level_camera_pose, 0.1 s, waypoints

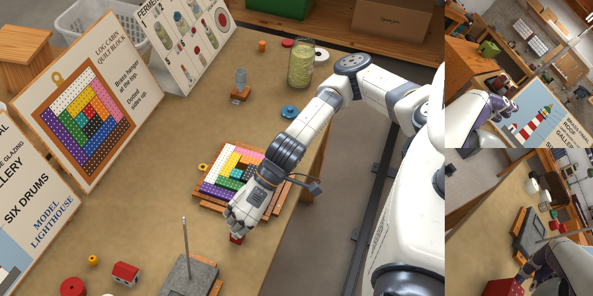R 35 994 655, -36 93 11, -43 -6 -90, 16, tips 15 24 125, 15 66 126, 6 43 74, -10 40 66, -21 39 59. L -179 786 236, -30 6 95, 95 3 30, 96, tips 15 12 123, 21 -106 124, 4 -106 125, -13 -107 122, -28 -104 102. Base. Camera 1043, 0 74 68, 100 0 0
R509748414464593511457494410016t500500500i500500500m500500500r500500500l500500500 L455697309470506595595503530096t500500500i500500500m500500500r500500500l500500500 B500500500

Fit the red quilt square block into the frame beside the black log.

R509748414464593511457494410013t500502500i500496499 B500499500
